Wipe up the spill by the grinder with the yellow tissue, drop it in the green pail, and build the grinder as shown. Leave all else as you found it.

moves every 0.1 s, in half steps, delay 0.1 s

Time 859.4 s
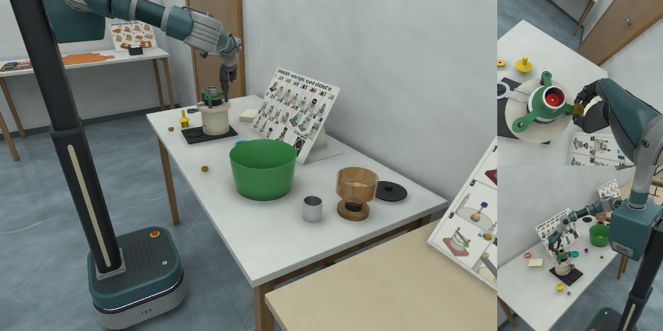C529 R472601606500600500493500600017t514532623i524564625m505564624r491541557l479541552e464533504

R498500501499558498500
R498500501499536498500
Rt507522492r500502499
hold
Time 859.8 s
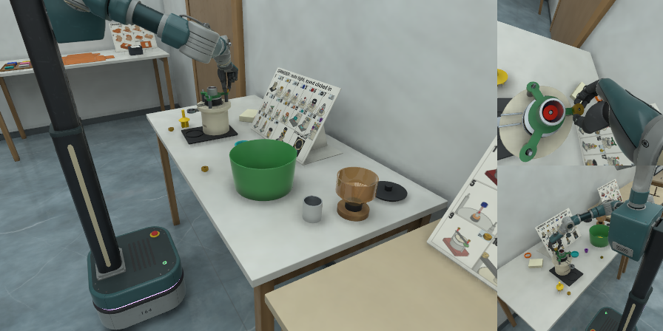C529 R471601606499600500520500598017t512532623i524563624m505564624r490542557l478542551e462538501

hold
R500500500499512498500
R500500500499524498500
R498500501499534498500
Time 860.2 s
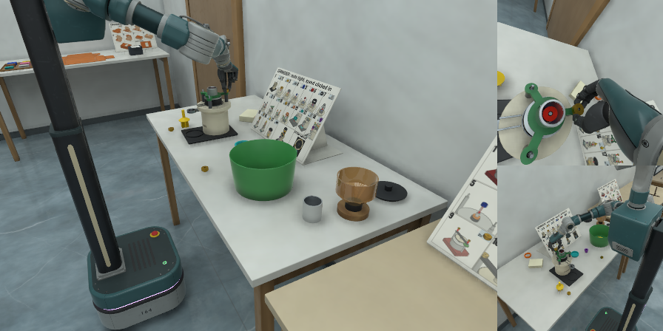C529 R472601606500600500528500596017t513532623i524563625m505564624r490543556l478542551e461539501

R498500501499538498500
R499500503499536498500
R501500502499530498500
R500500500500518500500t509523492
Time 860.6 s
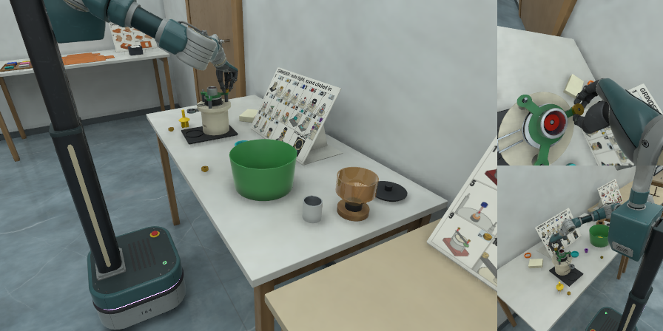C529 R472601607500600500551500586017t512531623i524563624m506563624r490543556l478542551e459543502

hold
hold
R500498500499500498500t507518494i498492498m500492497
R500498500499498498500t502506498i499497499m500497499
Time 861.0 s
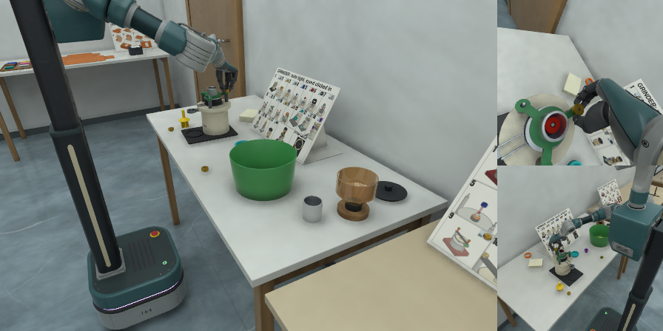C529 R472601607500600500553500585017t513531623i524563624m506563624r490543556l478542551e459544502

R500498500500494500500t500499500i500501500m500501500
R500500500500488500500t500499500i500501500m500501500
R498500501500470500500t500499500i500502500m500502500
R496500500500450500500t500498500i500502500m500503500
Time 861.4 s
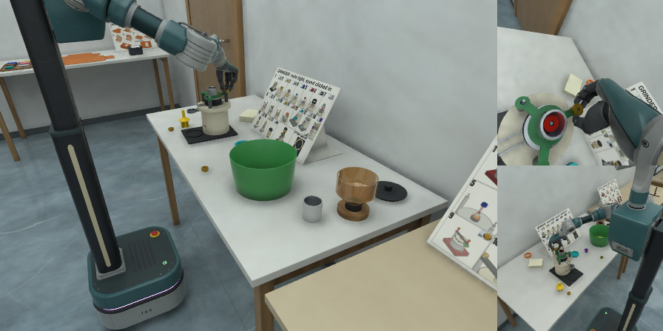C529 R472601606500600500544500590021t512529624i524565625m506565625r490543556l478542551e460542502

R497500499498434501500t500497500i500503500m500503500
R498500501499426503500i500503500e523454511
R498498501501426502500
R496496502503426501500
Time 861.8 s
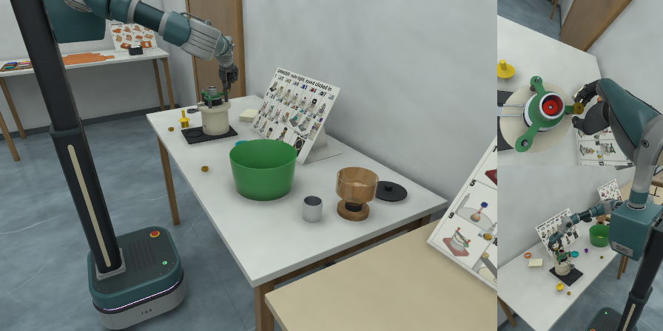C529 R472601606501600499496501600027t512526624i524569625m506568625r490543556l478542551e464535503

R495496503504428503500t503502501i499498501m501498501r500497510l501497509
R497496504502432504500t503508501i499492501m501492501e496504545
R496500502501444502500t502501500i499498500m501500500
R496500502500468500500t501506498i499498498m500498498r500500501l500500501
